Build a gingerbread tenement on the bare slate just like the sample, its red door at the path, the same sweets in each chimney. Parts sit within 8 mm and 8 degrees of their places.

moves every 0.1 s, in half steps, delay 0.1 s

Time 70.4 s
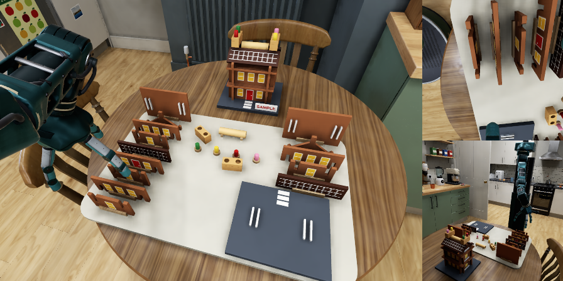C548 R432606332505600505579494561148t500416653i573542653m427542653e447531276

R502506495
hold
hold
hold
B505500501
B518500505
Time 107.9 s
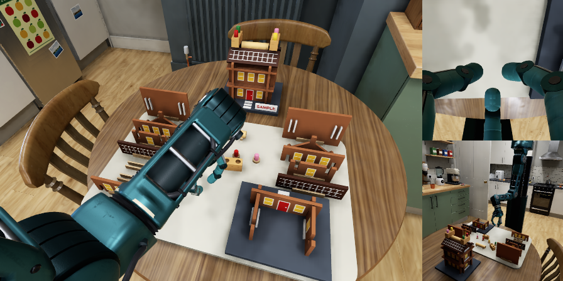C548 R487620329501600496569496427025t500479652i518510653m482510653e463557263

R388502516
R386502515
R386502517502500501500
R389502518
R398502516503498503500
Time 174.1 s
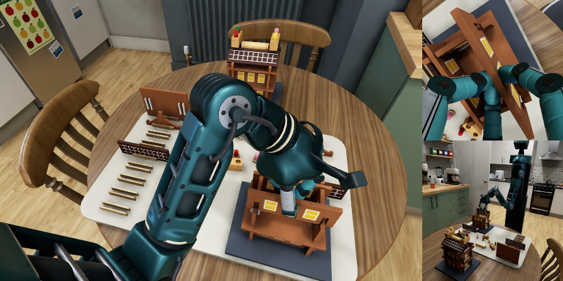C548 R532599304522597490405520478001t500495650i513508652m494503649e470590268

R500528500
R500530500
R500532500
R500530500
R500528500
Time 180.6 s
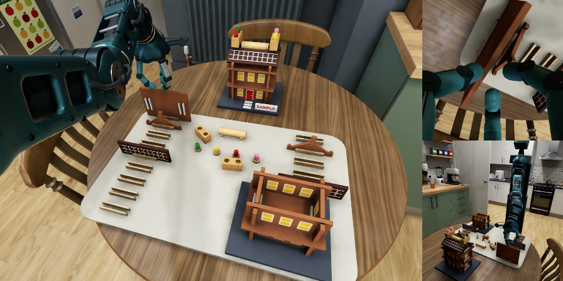C548 R457609410500600500472500404026t500479653i519511652m482511652e454550327

R500528500t500506500i496498500m504498500
R500524500t500506500
R500514500t500506500i496497500m504497500
Rt500506500i496497500m504497500
Rt500501500i495497500m504497500
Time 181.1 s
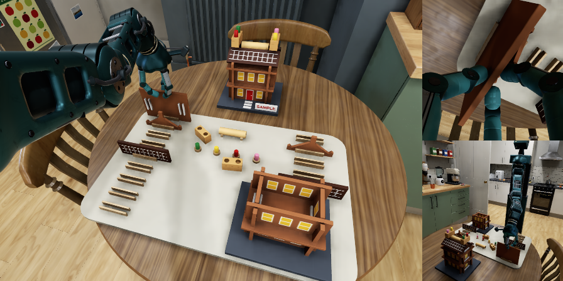C548 R457615410500600500472500404015t500486653i515509653m485508653e454549327

Rt500500499i500500499m505497500
Rm506496499
Ri501501499m506496499
Rm507496499
Rt500507497i494496497m509495495
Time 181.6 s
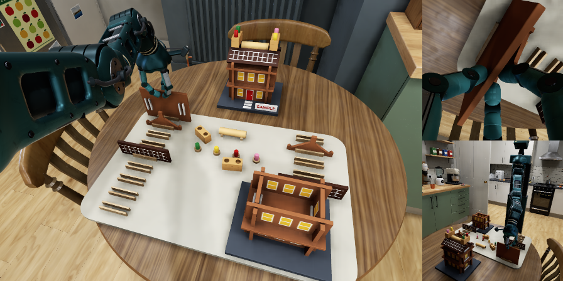C548 R457615410500600500472500404012t500484653i514508652m490506654e454549327

Rt500521489i478487486m523486482
Rt500532479i467481472m535480467
Rt500535475i469482471m536479463
Rt500536474i473484475m533480466
Rt500535476i473484476m533480467
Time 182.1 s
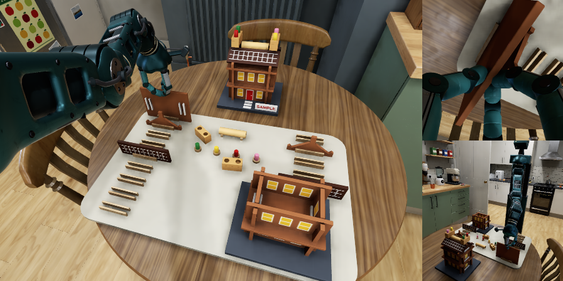C548 R457616410500600500472500404002t500485653i506503648m495503651e454549327

Ri474484476m532480467
Rt500535475i474484476m532480467
R498496501i474483476m532479467
Ri474483476m532479467
Ri474483476m532479467
Ri475483476m531479467
Ri475483477m531478468
R502492501i475482477m531478468
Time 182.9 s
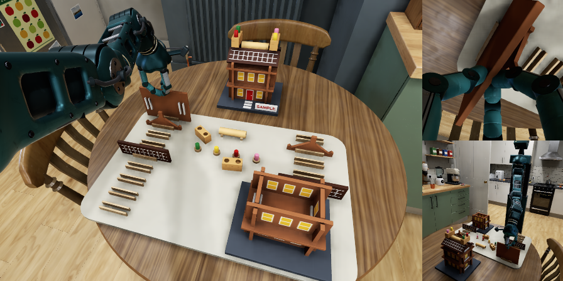C548 R457615410500600500472500404002t500485653i506503648m495503651e454549327

R502480499i475482477m531478468
R502464499499504502500i475482477m531478468
R503452495498512509500i476482477m530477468
R511440488499524517500t500535474i476482477m530477468
R521436471497536524500i476482477m530477468
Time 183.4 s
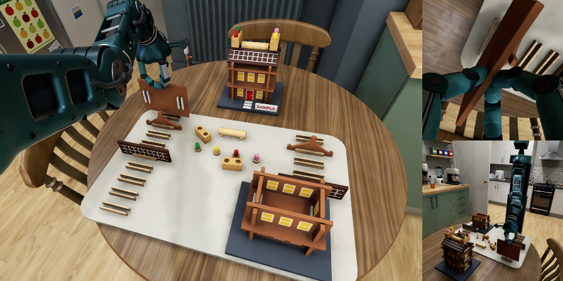C548 R458606409494600500464498407002t500485653i506503648m495503651e456551326

R533436455496546530500i476482477m530477468
R541442442498554536500i477481478m530477468
R550452429499558538500i477481478m529477468
R555460419499558540500t500536474i477481478m529477468
R557468412502558541500i477481479m529476469
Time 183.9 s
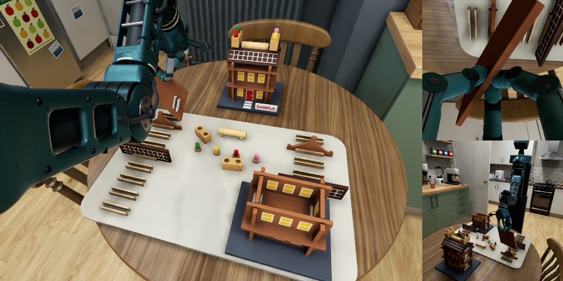C548 R466592396468594508431483429002t500485652i506503648m495503651e464560320

R561476409502558541500i478481479m529476469
R562482407503558539500i478481479m529476469
R561486405503558539500i478481479m529476469
R561490403506556540500t500536473i478481479m528476469
R563494402508556539500i479481479m528476469
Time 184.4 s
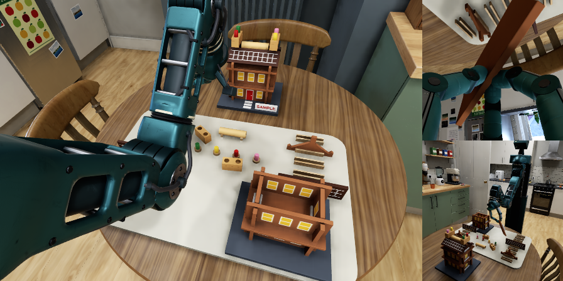C548 R483586370447576538415454473002t500485652i506503648m495503651e477577298

R563498402509554537500i479481480m528476469
R561500403511554536500i479481480m528476469
R559504403513554536500i479481480m528476469
R559506403513552536500i480481481m528475470
R559508403514550533500i480481481m527475470
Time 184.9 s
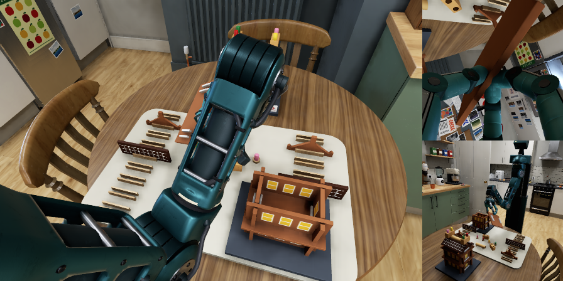C548 R497586348451556567427432504002t500485652i506503648m495503651e479585278

R559512403514550533500i480481481m527475470
R557516404517550535500i480481481m527475470
R556518406518550532500i481481481m527475470
R556520408520550532500i481481481m527475470
R554524409522550531500i481481482m526475471
